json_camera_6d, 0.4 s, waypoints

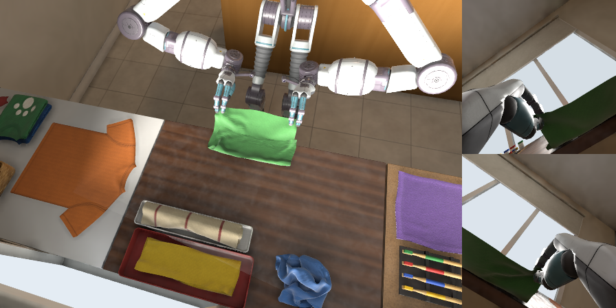R -36 -182 1164, -20 98 3, -16 -1 -99, 0, tips 22 54 153, 30 70 154, 5 63 155. L 243 -125 1114, -20 98 2, 17 1 98, 0, tips 22 -54 151, 32 -69 154, 6 -64 151. Base. Camera 1812, -7 -45 -89
{"right": {"position": [-0.036, -0.182, 1.164], "rotation": [0.965, 0.206, -0.162, -0.165, -0.007, -0.986], "gripper": 0.000, "thumb": [0.022, 0.054, 0.153], "index": [0.030, 0.070, 0.154], "middle": [0.005, 0.063, 0.155]}, "left": {"position": [0.243, -0.125, 1.114], "rotation": [-0.965, -0.198, 0.174, 0.175, 0.013, 0.985], "gripper": 0.000, "thumb": [0.022, -0.054, 0.151], "index": [0.032, -0.069, 0.154], "middle": [0.006, -0.064, 0.151]}, "base": [0.000, 0.000, 0.000]}

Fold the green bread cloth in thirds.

{"right": {"position": [-0.046, -0.160, 1.138], "rotation": [0.964, 0.205, -0.167, -0.185, 0.070, -0.980], "gripper": 0.000, "thumb": [0.025, 0.081, 0.140], "index": [0.029, 0.052, 0.147], "middle": [0.007, 0.051, 0.149]}, "left": {"position": [0.234, -0.103, 1.088], "rotation": [-0.965, -0.198, 0.172, 0.188, -0.064, 0.980], "gripper": 0.000, "thumb": [0.025, -0.075, 0.142], "index": [0.029, -0.050, 0.147], "middle": [0.006, -0.062, 0.150]}, "base": [0.000, 0.000, 0.000]}
